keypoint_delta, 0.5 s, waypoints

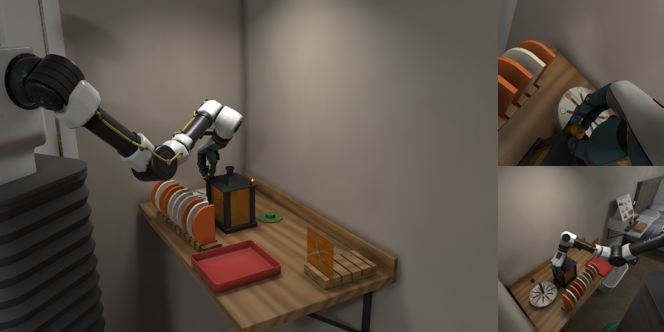R -144 495 1491, 1 100 -1, -65 1 76, 15, tips 14 32 124, 24 61 126, 6 62 125, -10 40 62, -21 39 56. Base. Camera 666, 0 30 95, 100 1 0

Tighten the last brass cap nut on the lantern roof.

R500500500470500508527500493t502510497i499494498m500496499r500500496l500501497 B500500501
